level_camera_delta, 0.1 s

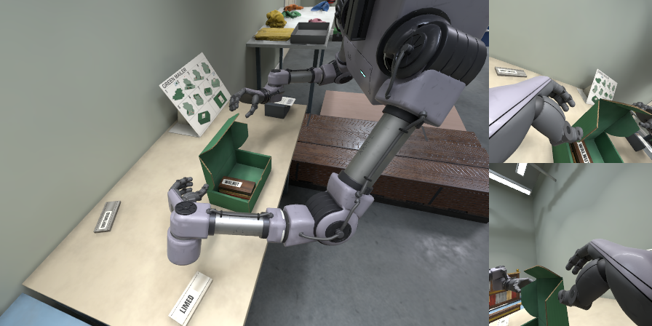R -46 482 807, -37 29 -88, -73 -68 8, 40, tips 15 19 124, 23 74 125, 5 75 125, -13 75 122, -34 75 109. L -183 526 475, 40 32 86, 91 -2 -42, 41, tips 15 -19 125, 23 -75 125, 5 -75 125, -13 -75 122, -34 -75 109. Base. Camera 714, -5 68 73, 100 7 0

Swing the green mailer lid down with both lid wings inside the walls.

R496510503497496484500t499500500i500500499m500500500r500500500l500500500 L495498504499510501500t500500500i500500500m500500500r500500500l500500500 B500500500
